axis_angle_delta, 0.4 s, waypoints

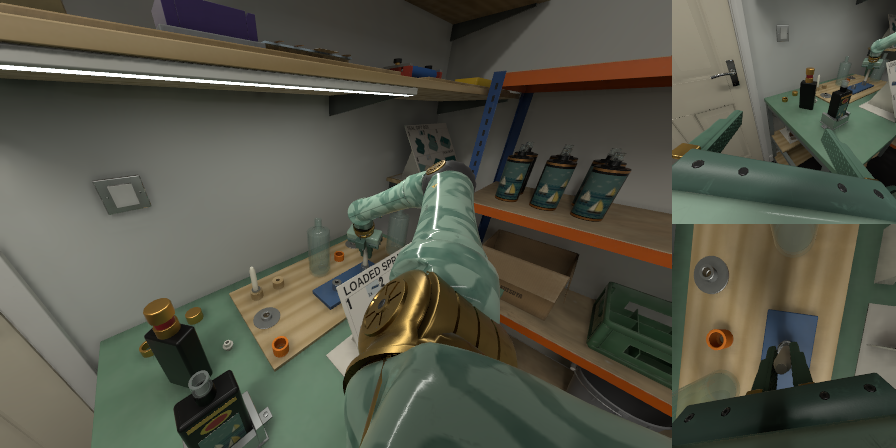R 225 -773 109, -5 -33 -94, -99 16 -1, 17. L 414 231 287, 48 -85 -22, -87 -42 -25, 110. Base. Head -71 27. Camera 106 -87 578, 29 -84 -45, -94 -33 0

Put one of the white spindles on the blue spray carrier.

right position: 0.0 0.1 -0.2; rotation: 0.89 -0.45 -0.04 0.3; gripper: 4.0
left position: 0.0 0.0 0.0
